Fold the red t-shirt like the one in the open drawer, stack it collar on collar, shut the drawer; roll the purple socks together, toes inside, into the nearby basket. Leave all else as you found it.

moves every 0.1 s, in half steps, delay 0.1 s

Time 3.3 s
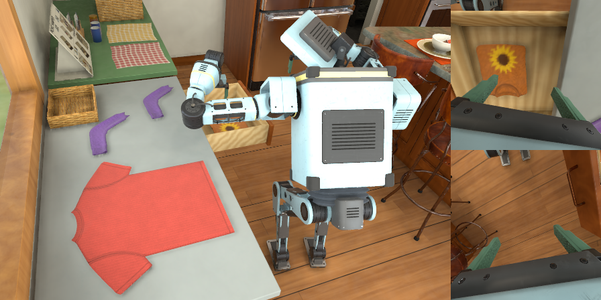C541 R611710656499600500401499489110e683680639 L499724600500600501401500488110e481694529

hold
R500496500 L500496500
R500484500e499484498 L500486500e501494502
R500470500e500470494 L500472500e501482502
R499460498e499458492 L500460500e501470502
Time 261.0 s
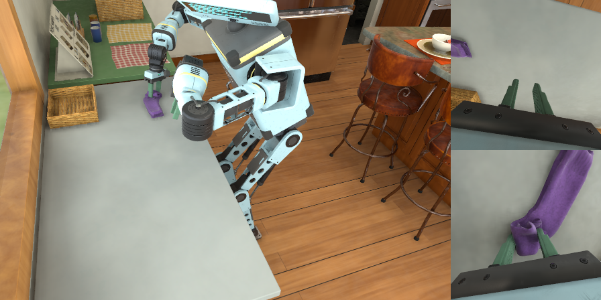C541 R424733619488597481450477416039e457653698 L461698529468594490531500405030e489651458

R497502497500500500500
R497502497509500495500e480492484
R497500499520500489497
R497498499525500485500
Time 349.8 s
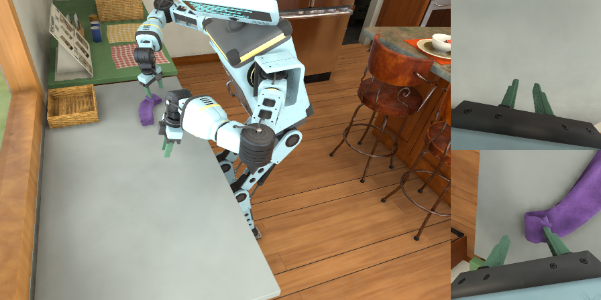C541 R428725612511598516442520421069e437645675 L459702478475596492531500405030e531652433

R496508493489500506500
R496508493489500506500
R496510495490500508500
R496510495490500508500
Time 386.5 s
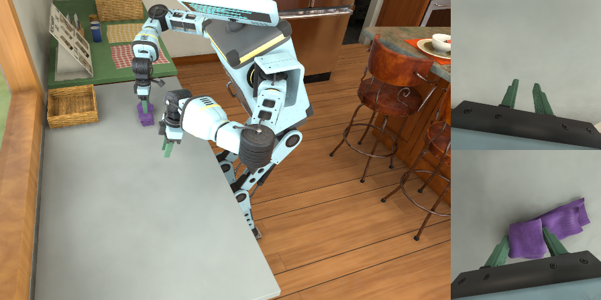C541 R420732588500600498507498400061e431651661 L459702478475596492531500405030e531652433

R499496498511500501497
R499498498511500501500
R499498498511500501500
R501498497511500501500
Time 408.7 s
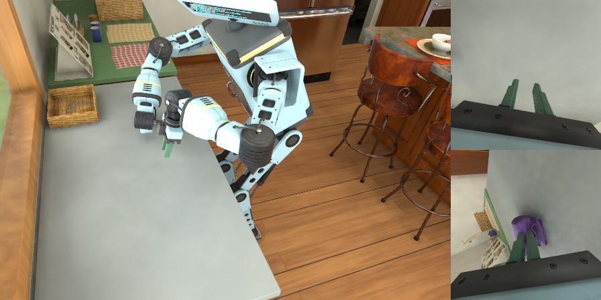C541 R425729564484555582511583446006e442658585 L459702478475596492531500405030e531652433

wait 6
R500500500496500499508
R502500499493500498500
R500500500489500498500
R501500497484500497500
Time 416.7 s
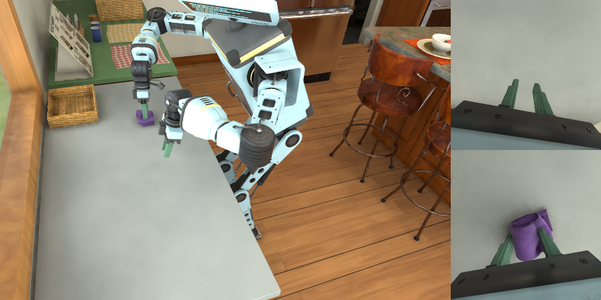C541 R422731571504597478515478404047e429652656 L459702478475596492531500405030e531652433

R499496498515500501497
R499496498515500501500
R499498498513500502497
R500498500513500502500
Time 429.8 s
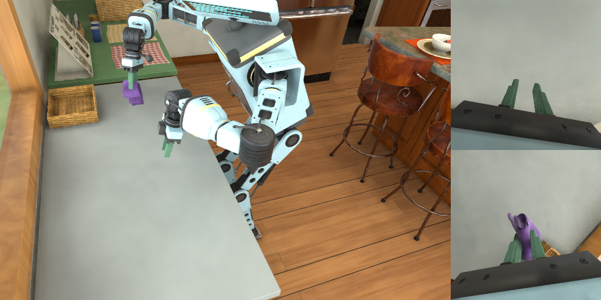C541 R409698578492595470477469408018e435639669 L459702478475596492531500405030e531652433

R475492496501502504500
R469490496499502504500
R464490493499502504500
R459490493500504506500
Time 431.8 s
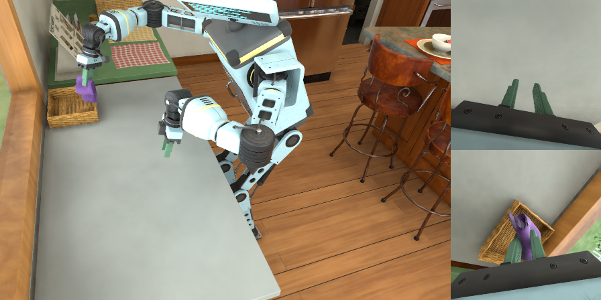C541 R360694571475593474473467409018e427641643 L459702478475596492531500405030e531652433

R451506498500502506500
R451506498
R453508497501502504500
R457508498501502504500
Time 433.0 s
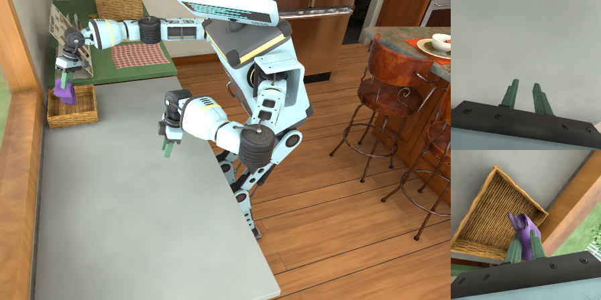C541 R340697570469592474473466410018e428648616 L459702478475596492531500405030e531652433

hold
hold
hold
R499498498
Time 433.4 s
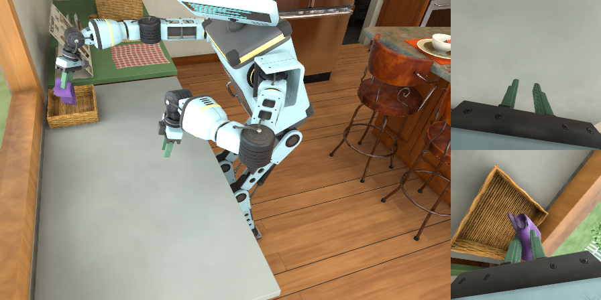C541 R340697570469592474473466410018e427648616 L459702478475596492531500405030e531652433

hold
hold
hold
hold
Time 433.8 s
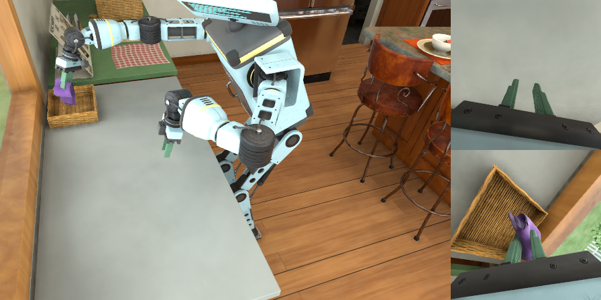C541 R340697570469592474473466410018e428648615 L459702478475596492531500405030e531652433

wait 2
R502502499
R501502497501498502500
R501504496
R502504493501496502500
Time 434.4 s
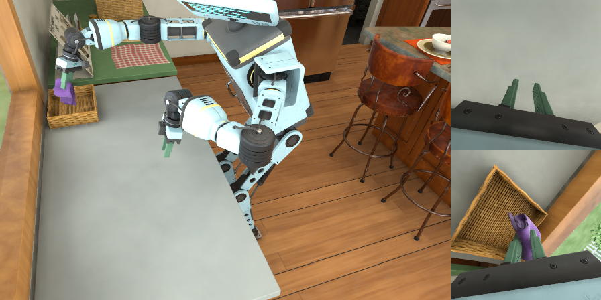C541 R340697570469591474474466410018e427648617 L459702478475596492531500405030e531652433

R504506492501496502500
R502506495501496502500
R502508493501494502500
R504510492501494504500
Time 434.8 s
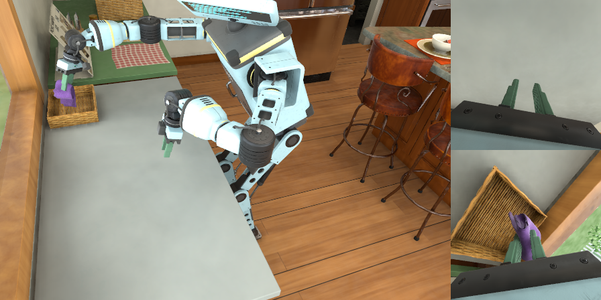C541 R341699568468591474478466409018e427648618 L459702478475596492531500405030e531652433

R504512492501494504500
R504512494501492502500
R504512494499492503500
R503514497499494504500
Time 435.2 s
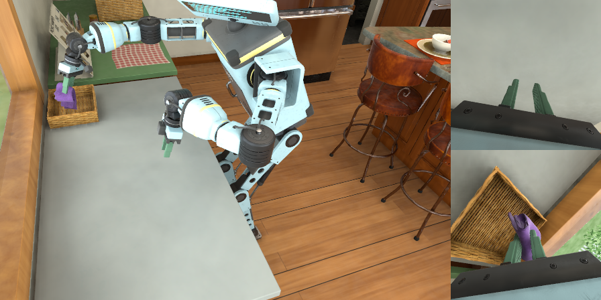C541 R342701566467590472484466407018e427649620 L459702478475596492531500405030e531652433

R504516499501494502500
R503514497501492502500
R501514497501492502500
R503514501501494502500
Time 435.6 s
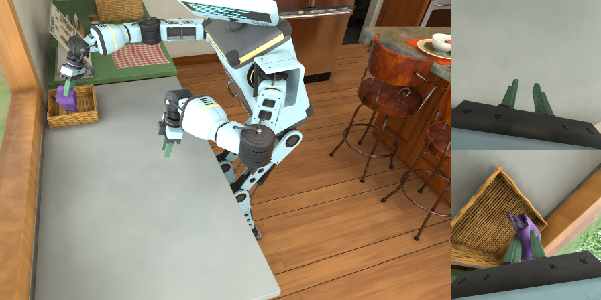C541 R342705566467590471490466406018e427651622 L459702478475596492531500405030e531652433

R503516503501494502500
R503518508501492502500
R501520510498492501500
R501520510498494501500
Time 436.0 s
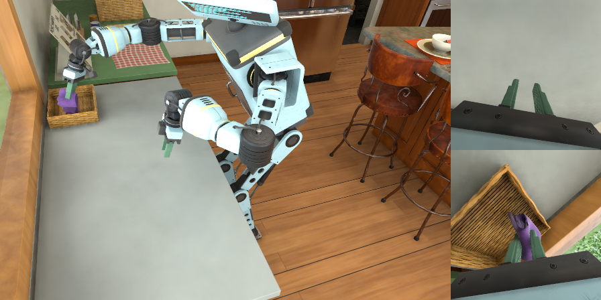C541 R343709567468589469495466406018e426653625 L459702478475596492531500405030e531652433

R502518512500496500500
R502516512
R500514513
R501514515502500499500
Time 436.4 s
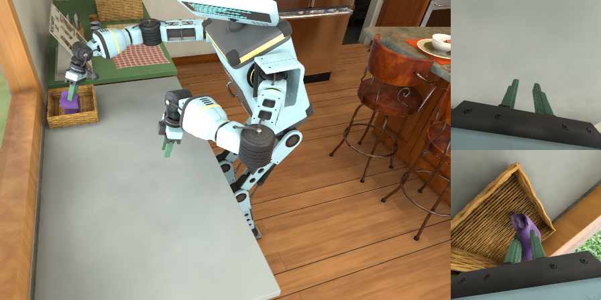C541 R343712570468589469497466406018e426655628 L459702478475596492531500405030e531652433

R501514516
R501514516503500501500
R499514517503500501500
R501514516502500499500
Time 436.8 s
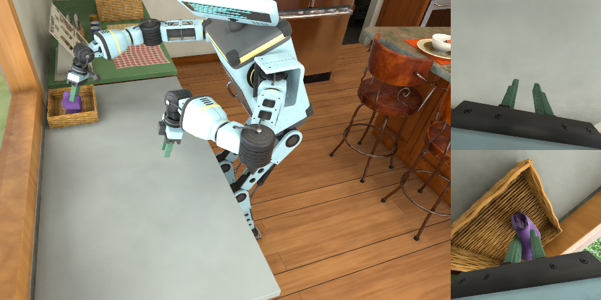C541 R343715574468590470497468405018e426656631 L459702478475596492531500405030e531652433

R501516516504500499500
R501516515
R501516515504500501500
R499514515506500500500
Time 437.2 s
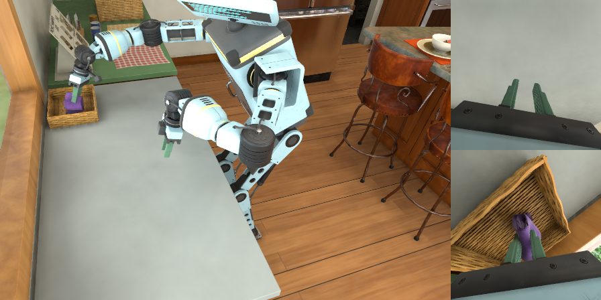C541 R343719577468591473497470405018e426657632 L459702478475596492531500405030e531652433

R500514513
R501514510504500501500
R499512511506500500500
R499510511506500500500
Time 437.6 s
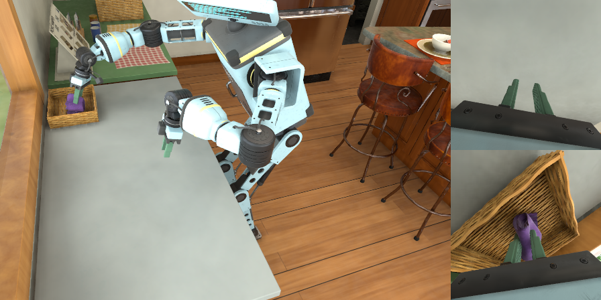C541 R343722580468592477497474403018e426658632 L459702478475596492531500405030e531652433

R501510508
R502510506504500499500
R499506504504500499500
R501504502503500501509
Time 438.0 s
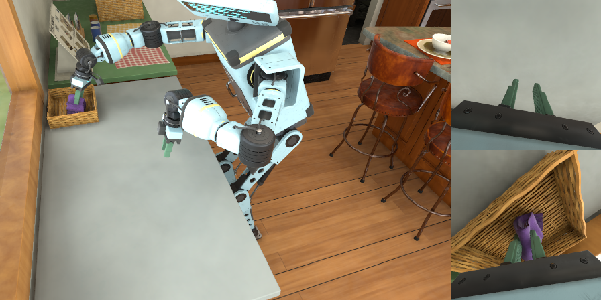C541 R343724581469593479497477403018e426659631 L459702478475596492531500405030e531652433

R501504502
hold
R500500500
hold
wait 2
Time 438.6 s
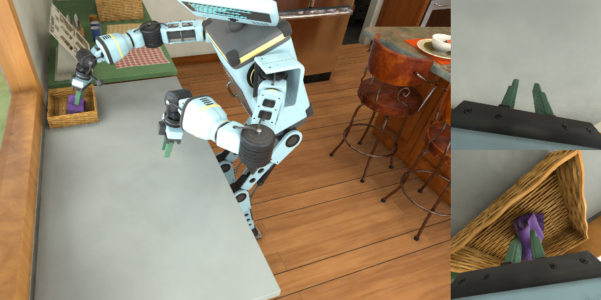C541 R343724581468593480497478403017e426659632 L459702478475596492531500405030e531652433

R499500498502500499500
R497502499
R497504497502500499500
R497506497502500499500
R496506495504500499500
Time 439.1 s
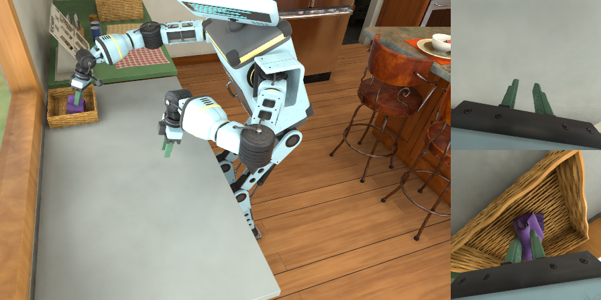C541 R343725581468593481497479402017e427660628 L459702478475596492531500405030e531652433

R497504497
R497502497
R497502499502500499514
R498502501
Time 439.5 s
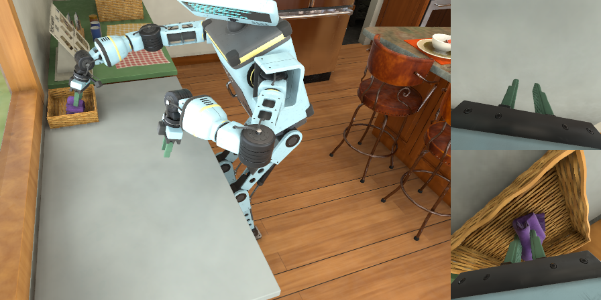C541 R342726580469593483497481402019e427661624 L459702478475596492531500405030e531652433

R499502503
R499502504498500501497
R500500506498500501490
R500500506
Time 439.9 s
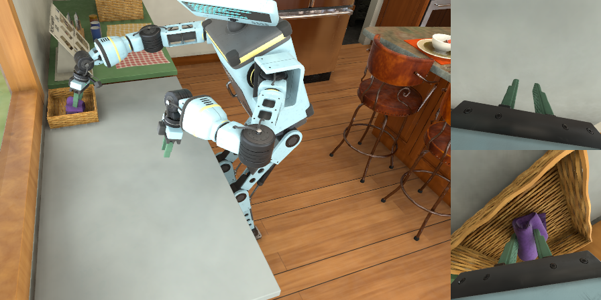C541 R342726581469593482497480402024e427661625 L459702478475596492531500405030e531652433

R500502506498500501516
R501502508
R501502508496500501522
R501500508
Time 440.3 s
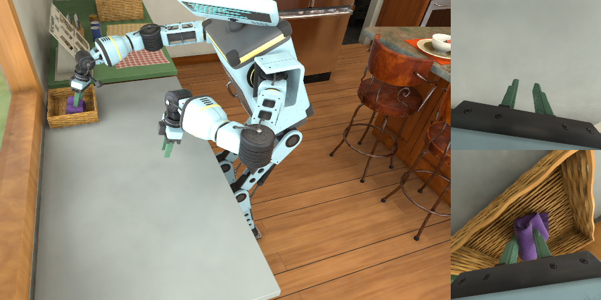C541 R342726582469593481497479402043e427661629 L459702478475596492531500405030e531652433

R501502508496500499507
R500502506
R500502506497500499507
R500502506
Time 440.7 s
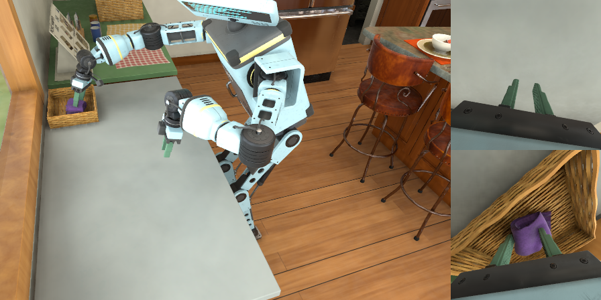C541 R342727584469593479497477403057e427661631 L459702478475596492531500405030e531652433

R501502508498500501506
R501502508
R501502508498500501503
hold
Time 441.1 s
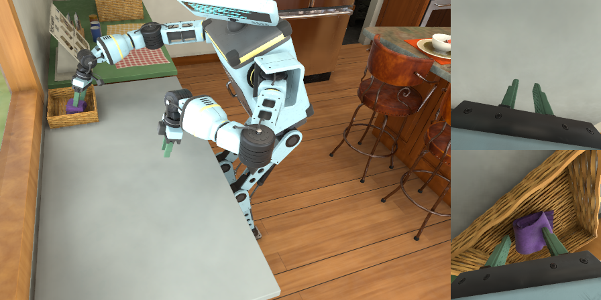C541 R342727586469592477497475403068e427661634 L459702478475596492531500405030e531652433

R499500504
hold
hold
hold
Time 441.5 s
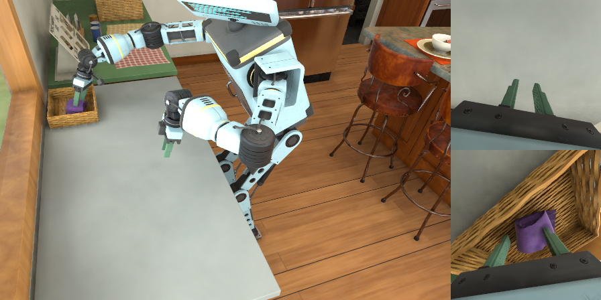C541 R342727587469592477497475403067e427661635 L459702478475596492531500405030e531652433

R502496499
R503492501498500501503
R505486502
R505480502
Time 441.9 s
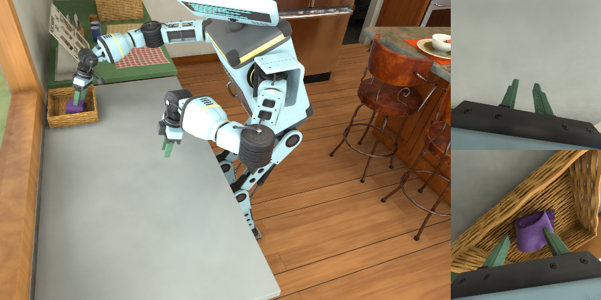C541 R343725587468592476497474404070e427660637 L459702478475596492531500405030e531652433

R505476502e498478513
R507476502
R505474502
R505474502500500500504
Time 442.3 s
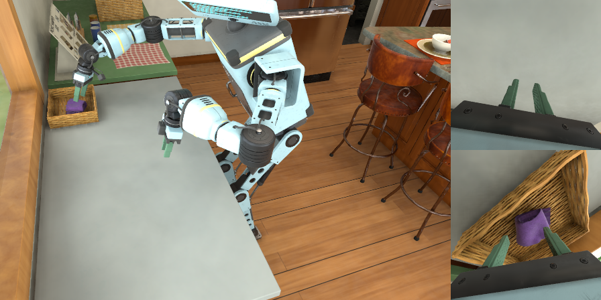C541 R344720587468592476497474403070e426656640 L459702478475596492531500405030e531652433

R504474501
R504474501502500499500
R506476500
R506474498502500499503
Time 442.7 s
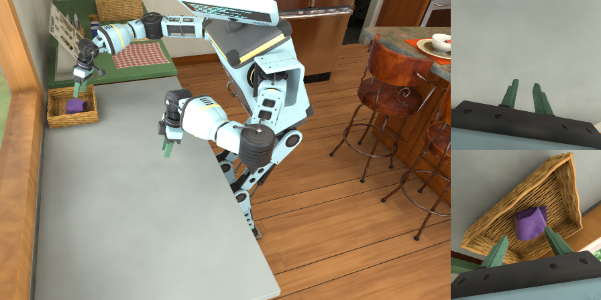C541 R345714587468592477497475403074e426652643 L459702478475596492531500405030e531652433

R504474499504498499500
R504474499
R504476499503500501500
R504478499504500501500
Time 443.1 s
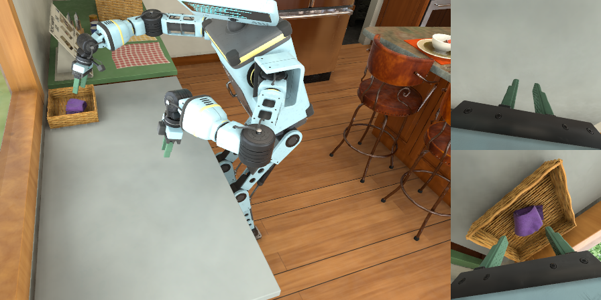C541 R346709587468592479497477403077e426649643 L459702478475596492531500405030e531652433

R502484499
R501488497502500499503
hold
hold
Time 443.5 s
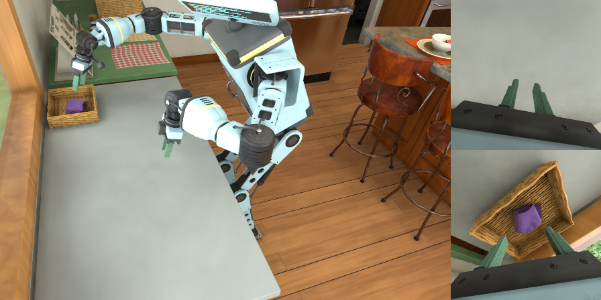C541 R346706587469593481497479402077e426648643 L459702478475596492531500405030e531652433

hold
hold
hold
hold
R507496502502500499500
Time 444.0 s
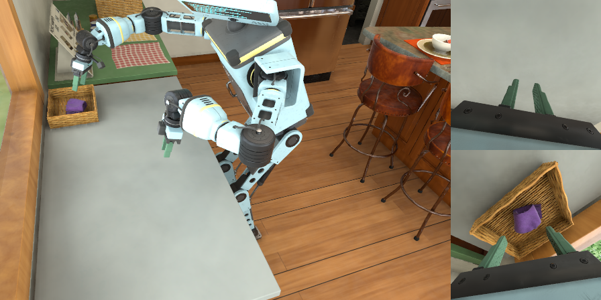C541 R347706587469593481497479402080e426648643 L459702478475596492531500405030e531652433

R514492504503498501500
R523488505504498501500
R530484507506496500500
R538480506507494502500
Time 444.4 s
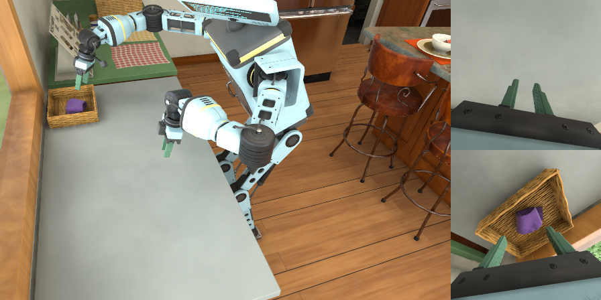C541 R351703588469593483500482402080e427645647 L459702478475596492531500405030e531652433

R543480509509494501500
R547482509509494501500
R547484509507494502500
R547488509506494500500e510480530
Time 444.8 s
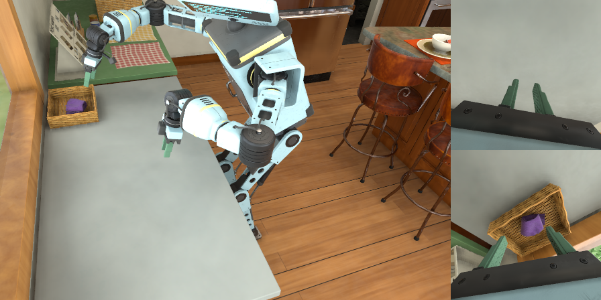C541 R361699590468594488504488401080e429641656 L459702478475596492531500405030e531652433

R547492509506494500500e512480530
R550494510506494500500
R550492510504494501500
R550496510504494501500
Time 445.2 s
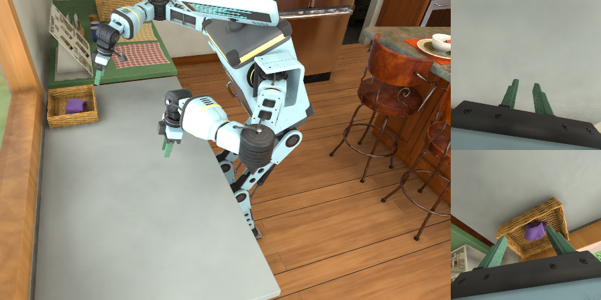C541 R372698592467594490509493401080e432637662 L459702478475596492531500405030e531652433

R549494509506494500500
R549496509506494500500
R549496509504496501500
R552498510504496501500
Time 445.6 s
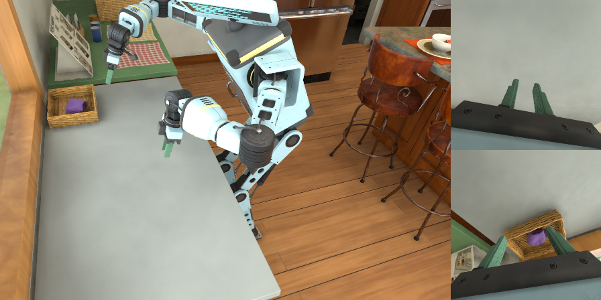C541 R383697594467594493513497401080e435636668 L459702478475597492531500405030e531652433

R550498510504494501500e515490525
R544498510
R536498507502496499500
R529500505502496499500
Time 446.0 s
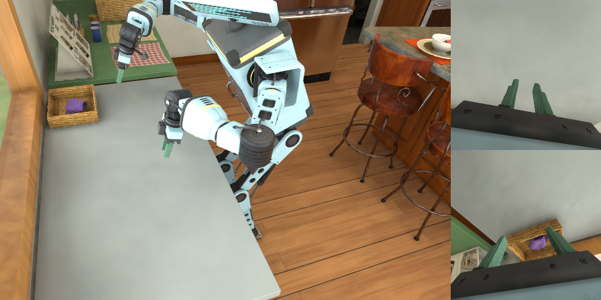C541 R393696596466594494516499401080e437635673 L459702478475596492531500405030e531652433

R520500504
hold
R502500499
hold
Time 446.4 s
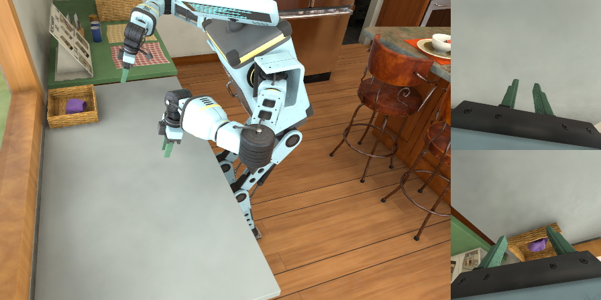C541 R396696597466594494517500402080e438635674 L459702478475596492531500405030e531652433

hold
hold
hold
hold
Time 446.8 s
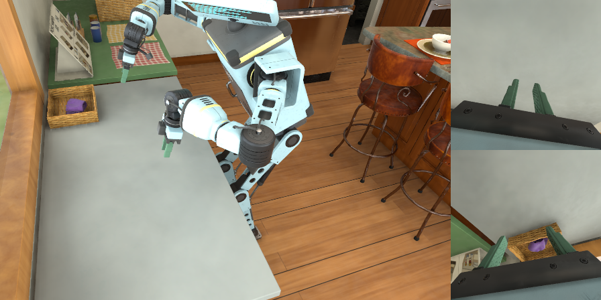C541 R396696597467594494517500402080e438635674 L459702478475596492531500405030e531652433

hold
hold
